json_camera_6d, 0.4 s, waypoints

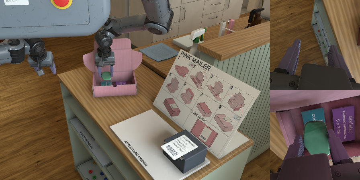R -151 -85 1379, -2 72 70, 99 -6 9, 50. L -405 -89 1219, -5 44 90, 100 -3 7, 56. Base. Camera 801, 1 -83 -56
{"right": {"position": [-0.151, -0.085, 1.379], "rotation": [-0.107, -0.693, 0.713, 0.994, -0.058, 0.094], "gripper": 0.050}, "left": {"position": [-0.405, -0.089, 1.219], "rotation": [-0.061, -0.898, 0.436, 0.997, -0.035, 0.067], "gripper": 0.056}, "base": [0.000, 0.000, 0.000]}

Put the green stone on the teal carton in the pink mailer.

{"right": {"position": [-0.152, -0.047, 1.404], "rotation": [-0.106, -0.693, 0.713, 0.994, -0.057, 0.093], "gripper": 0.045}, "left": {"position": [-0.405, -0.089, 1.219], "rotation": [-0.061, -0.898, 0.436, 0.997, -0.035, 0.067], "gripper": 0.056}, "base": [0.000, 0.000, 0.000]}
